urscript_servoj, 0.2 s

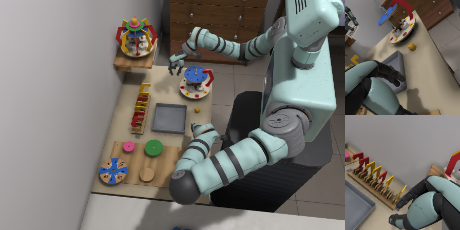R joints 22 30 -11 120 70 -101 59, 456 -173 200, -2 27 -96, 98 20 4, 6, tips 12 26 105, 13 53 106, 5 36 62. L joints 67 55 -103 132 29 -50 75, 290 76 91, 0 0 -100, -50 87 0, 65, tips 13 0 105, 18 -78 106, 4 -78 105. Torso joints 315. Base. Camera 243 674 1082, 15 -56 -81, -97 -25 0
servoj([0.3757, 0.5310, -0.1836, 2.0955, 1.2164, -1.7681, 1.0334]) # right
rq_move(235) # right
set_thumb([0.012, 0.026, 0.105]) # right
set_index([0.013, 0.053, 0.106]) # right
set_middle([0.005, 0.036, 0.062]) # right
servoj([1.1676, 0.9558, -1.7983, 2.3038, 0.5119, -0.8679, 1.3132]) # left
rq_move(49) # left
set_thumb([0.013, 0.000, 0.105]) # left
set_index([0.018, -0.078, 0.106]) # left
set_middle([0.004, -0.078, 0.105]) # left
set_torso([0.315])
set_base([0.000, 0.000, 0.0000])

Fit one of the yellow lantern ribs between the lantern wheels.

servoj([0.4411, 0.3912, -0.2657, 2.0436, 0.9212, -1.8767, 1.3575]) # right
rq_move(237) # right
set_index([0.013, 0.054, 0.106]) # right
servoj([1.1665, 0.9560, -1.7984, 2.3032, 0.5104, -0.8665, 1.3128]) # left
set_base([0.000, 0.000, -0.0005])
